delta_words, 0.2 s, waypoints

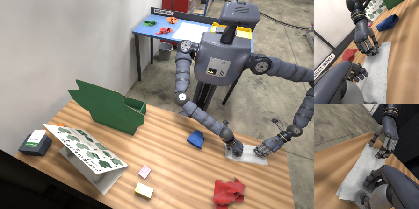R 504 948 427, 0 100 0, 99 0 -17, 16, tips 16 37 121, 21 67 124, 4 68 124, -12 67 122, -28 69 109. L 679 936 422, -22 97 -10, 89 24 39, 63, tips 15 -8 124, 21 -86 125, 4 -86 125, -13 -86 122, -27 -89 109. Base. Camera 962, 2 76 65, 100 -2 0

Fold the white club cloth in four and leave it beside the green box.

R left 3 down 3 away 1 tipaway 0 open 6t499494502i500499500m500499501r500497500l500497500 L down 1 away 1 tipaway 0 open 1t500500500i500500500m500500501r500500500l500500500 B500500500
